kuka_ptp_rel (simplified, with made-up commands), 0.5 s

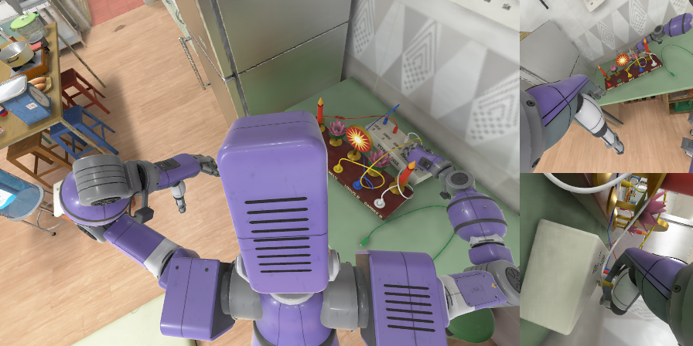R joints 40 61 -16 82 125 -23 -141, 615 -443 80, 88 -28 -37, 32 95 3, 1, tips 16 35 106, 18 57 108, 7 45 63, -10 43 56. L joints 126 67 -22 130 124 -111 42, 267 218 429, 0 0 -100, -82 57 0, 96, tips 15 12 123, 21 -106 124, 4 -106 125, -13 -107 122. Torso joints 396. Base. Camera 28 -32 924, 49 19 -85, 8 -98 -17

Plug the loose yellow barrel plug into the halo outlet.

R: PTP_REL {A1 -0.27, A2 -0.72, A3 0.70, A4 -0.51, A5 0.21, A6 -0.44, A7 -0.88}
R: GRIP(0.0)
